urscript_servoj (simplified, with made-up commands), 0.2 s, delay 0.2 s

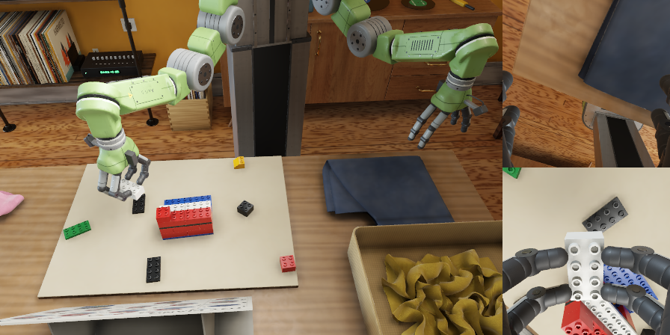R joints 43 -8 65 55 120 147 -62, 400 -492 121, -1 0 -100, -76 65 0, 25, tips 18 -22 130, 18 20 130, -18 20 131, -18 -21 131. L joints 21 -28 81 62 115 154 -164, 427 326 143, 0 0 -100, 20 -98 0, 126, tips 18 74 147, 18 -74 147, -18 -74 147, -18 74 147. Torso joints 731. Base. Camera 1099 -332 824, -69 15 -71, 23 97 -2
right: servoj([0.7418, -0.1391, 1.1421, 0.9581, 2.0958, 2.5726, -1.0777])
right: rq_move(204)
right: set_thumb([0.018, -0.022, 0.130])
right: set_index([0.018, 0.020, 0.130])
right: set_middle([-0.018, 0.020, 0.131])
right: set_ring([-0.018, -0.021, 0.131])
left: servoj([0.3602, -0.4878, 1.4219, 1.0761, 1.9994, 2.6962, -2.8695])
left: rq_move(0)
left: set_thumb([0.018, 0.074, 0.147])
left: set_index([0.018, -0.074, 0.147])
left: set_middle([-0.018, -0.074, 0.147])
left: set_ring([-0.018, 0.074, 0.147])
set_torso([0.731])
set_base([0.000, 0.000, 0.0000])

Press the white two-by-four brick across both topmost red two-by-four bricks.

right: servoj([0.5131, -0.1224, 1.2300, 0.8616, 2.0959, 2.5851, -1.3251])
right: rq_move(233)
right: set_thumb([0.018, -0.018, 0.129])
right: set_index([0.018, 0.013, 0.127])
right: set_middle([-0.018, 0.012, 0.128])
right: set_ring([-0.018, -0.011, 0.126])
set_base([0.000, 0.000, -0.0001])
